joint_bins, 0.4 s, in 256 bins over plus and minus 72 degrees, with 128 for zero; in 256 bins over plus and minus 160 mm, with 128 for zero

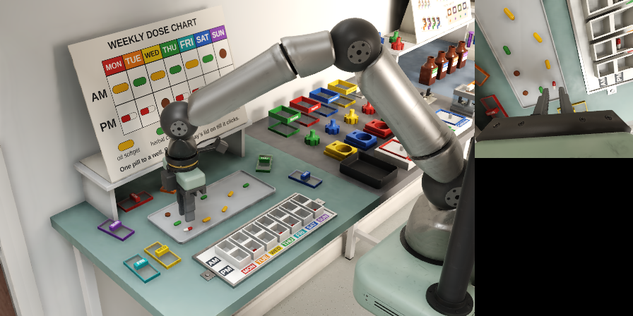R joints -42 32 6 88 -3 61 153, 425 412 903, -1 0 -100, -97 23 1, 19. Torso joints 420. Base. Camera -356 1006 1616, 62 -60 -51, -70 -72 -1

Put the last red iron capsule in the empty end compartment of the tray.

128 128 128 128 128 127 128 44 128 128 128 128
